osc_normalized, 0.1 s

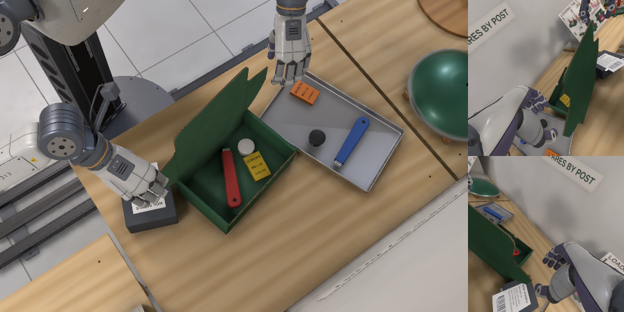R 422 -243 283, -1 17 -98, 100 7 0, 44, tips 15 18 124, 21 77 125, 4 76 125, -12 77 122, -28 79 109. L 485 123 264, -9 -7 -99, -72 69 2, 47, tips 15 -16 124, 21 -78 126, 4 -78 126, -12 -78 122, -27 -80 110. Base. Camera 701 -423 1238, -16 31 -94, 82 57 5

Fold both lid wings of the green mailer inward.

[0.000, 0.004, -0.003, 0.000, 0.000, 0.000, 0.09, 0.000, 0.000, 0.000, 0.000, 0.000, 0.000, 0.000, 0.000, 0.000, 0.000, 0.000, 0.000, 0.000, 0.000, 0.000, -0.021, 0.002, 0.006, -0.017, 0.003, 0.119, 0.02, 0.000, 0.000, 0.000, 0.000, 0.000, 0.000, 0.000, 0.000, 0.000, 0.000, 0.000, 0.000, 0.000, 0.000, 0.000, 0.000, 0.000, 0.000]
